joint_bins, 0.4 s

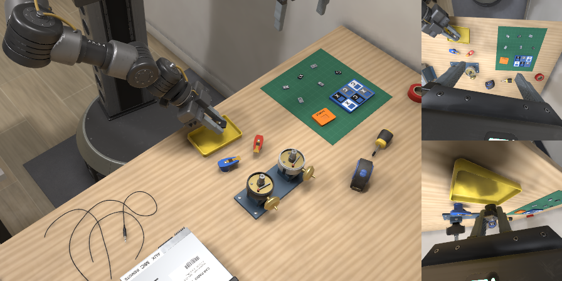R joints 94 17 -121 100 -19 -23 114, 605 14 57, 47 54 -70, -75 66 0, 23. L joints 132 6 -137 62 -77 55 134, 616 209 343, 0 0 -100, 0 100 0, 110. Torso joints 673. Camera 1250 -421 1001, -51 33 -79, 51 86 3

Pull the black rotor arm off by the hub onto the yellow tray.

124 128 127 125 131 127 124 0 128 127 127 127 128 129 128 255 128
